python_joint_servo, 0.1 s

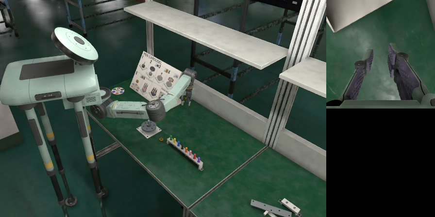R joints 44 101 -82 87 -71 90 -43, 781 49 896, 0 19 -98, 100 -4 -1, 29. Torso joints 586. Base. Camera 199 -1408 2013, 22 77 -60, 96 -28 0
arm.servo_j([0.773, 1.770, -1.436, 1.517, -1.241, 1.579, -0.747])
arm.gripper.move(0.029)
torso.move(0.586)
base.move(0.000, 0.000, 0.000)

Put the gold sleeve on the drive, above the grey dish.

arm.servo_j([0.643, 1.731, -1.458, 1.341, -1.280, 1.553, -0.902])
